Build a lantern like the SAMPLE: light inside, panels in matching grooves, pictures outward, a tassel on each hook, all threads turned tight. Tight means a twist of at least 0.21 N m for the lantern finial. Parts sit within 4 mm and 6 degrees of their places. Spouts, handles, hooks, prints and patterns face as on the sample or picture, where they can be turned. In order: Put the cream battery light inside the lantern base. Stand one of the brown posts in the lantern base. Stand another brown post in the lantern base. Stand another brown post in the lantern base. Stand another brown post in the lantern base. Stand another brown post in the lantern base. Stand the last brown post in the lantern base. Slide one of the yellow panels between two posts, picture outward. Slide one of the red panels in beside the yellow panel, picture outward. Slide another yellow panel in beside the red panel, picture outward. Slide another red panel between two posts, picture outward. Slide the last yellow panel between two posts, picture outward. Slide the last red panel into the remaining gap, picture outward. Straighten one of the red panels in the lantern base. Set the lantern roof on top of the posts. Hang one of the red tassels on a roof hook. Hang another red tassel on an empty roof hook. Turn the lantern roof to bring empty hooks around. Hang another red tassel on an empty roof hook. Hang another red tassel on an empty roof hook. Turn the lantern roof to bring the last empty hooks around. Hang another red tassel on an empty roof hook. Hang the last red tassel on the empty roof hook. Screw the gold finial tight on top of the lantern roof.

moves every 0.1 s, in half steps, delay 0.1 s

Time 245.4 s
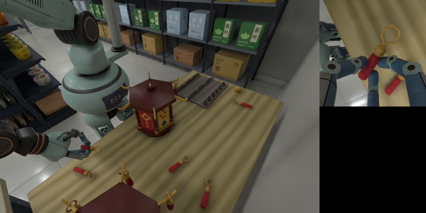C544 R424617323541581542496547412018t500482646i514509645m487509645e409485323

R558466540498462434500i489493494m510493495
R556466536496468432500
R553464531492472430500
R550464525489478429500
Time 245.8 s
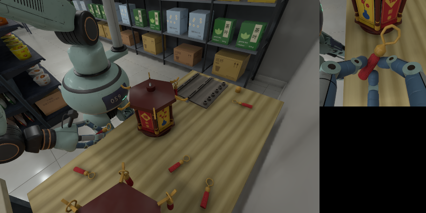C544 R437609332562556555542536416017t500482646i513509645m487509645e408491319

R541466518488484435500
R534470511488490443500
R528486512490496461500
R524502513495498481500
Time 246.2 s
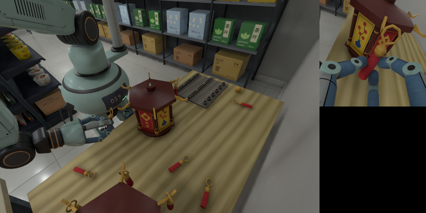C544 R446601336575530559560504420017t500482646i513509645m487509645e408498316

R513506508
R505504503500500498500
hold
hold
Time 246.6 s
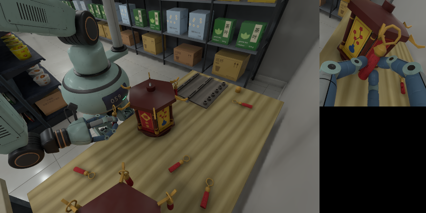C544 R449602337577526559561500421017t500482646i513509645m487509645e409500315

R501510508
R504518514498500500500
R510522515
R514520514
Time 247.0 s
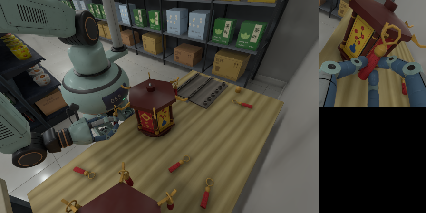C544 R450604339577527558561499421017t500482646i513509645m487509645e409502314

R516516512
R514514510
R511512508
R509512507
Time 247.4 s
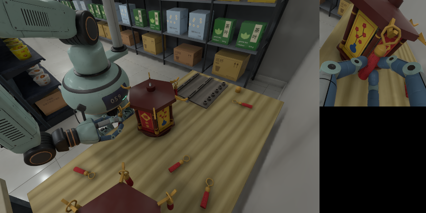C544 R453608342577527558561499421017t500482646i513509645m487509645e412505312

Ri490491494m510493494
R500502502
hold
Ri489493494
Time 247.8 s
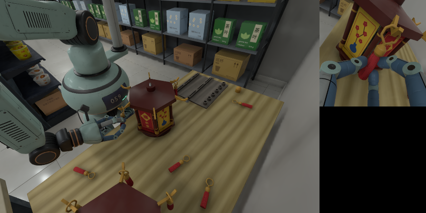C544 R454609342577527558561499421017t500482646i514509645m487509645e412506312

Rt500508496i492495495m507495496
Rt500503499i497498499m502498499
Rt500499500i501500500m499501500
Rt500497500i503501500m497501500
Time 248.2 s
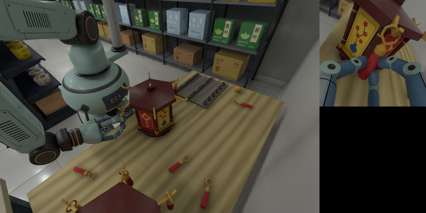C544 R454609342577527558561499421019t500481647i514510646m486510645e412506312

Rt500495500i505502500m496502500
Rt500484500i516508500m485508501
Rm486507501
Rt500490500i511506501
